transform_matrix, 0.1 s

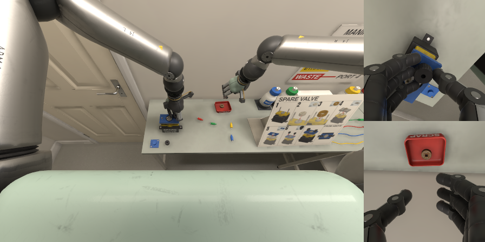R 597 -275 169, 36 -3 -93, -9 99 -6, 35, tips 0 -27 145, 23 25 146, 0 26 147, -23 25 146. L 462 31 141, -1 1 -100, -89 -46 0, 23, tips 0 20 145, 23 -14 145, 0 -21 147, -23 -14 146. Base. Head 0 60. Camera 122 0 680, 50 0 -87, 0 -100 0
right matrix: -0.929 -0.091 0.359 0.597 -0.108 0.994 -0.028 -0.275 -0.355 -0.065 -0.933 0.169; gripper: 0.035; thumb: 0.000 -0.027 0.145; index: 0.023 0.025 0.146; middle: 0.000 0.026 0.147; ring: -0.023 0.025 0.146
left matrix: 0.459 -0.888 -0.009 0.462 -0.888 -0.459 0.008 0.031 -0.012 0.004 -1.000 0.141; gripper: 0.023; thumb: 0.000 0.020 0.145; index: 0.023 -0.014 0.145; middle: 0.000 -0.021 0.147; ring: -0.023 -0.014 0.146
base: 0.000 0.000 0.000
head: 0.000 1.049

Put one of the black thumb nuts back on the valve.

right matrix: -0.929 -0.091 0.360 0.597 -0.108 0.994 -0.028 -0.277 -0.355 -0.065 -0.933 0.169
left matrix: 0.428 -0.904 -0.001 0.463 -0.904 -0.428 0.001 0.029 -0.002 0.001 -1.000 0.141; gripper: 0.024; thumb: 0.000 0.020 0.144; index: 0.023 -0.014 0.146; middle: 0.000 -0.022 0.147; ring: -0.023 -0.013 0.146
head: -0.002 1.046
